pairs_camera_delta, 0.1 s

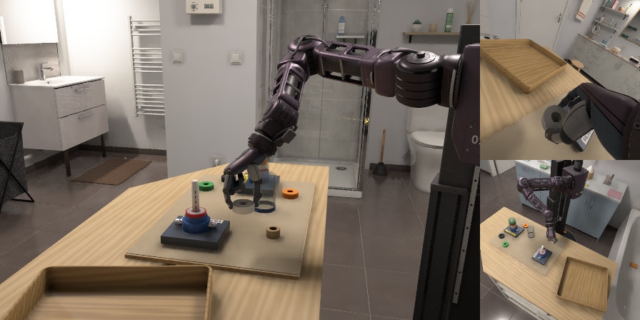R 5 89 878, 6 100 -1, -98 6 -19, 25, tips 13 12 104, 13 63 105, 5 38 53, -8 36 47, -18 35 43. Base. Camera 1282, 0 -96 -29

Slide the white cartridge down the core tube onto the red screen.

position x=-19 y=-20 z=+6 rotation rx=-0.1 ry=+9.1 rz=+2.7 grip=-15 thumb thumb_x=+1 thumb_y=+14 thumb_z=-2 index index_x=+1 index_y=-13 index_z=-2 middle middle_x=+0 middle_y=+0 middle_z=+0 ring ring_x=+0 ring_y=-1 ring_z=+1 little little_x=+0 little_y=+0 little_z=+0 | base forward=+0 left=+0 turn_left=+0.0
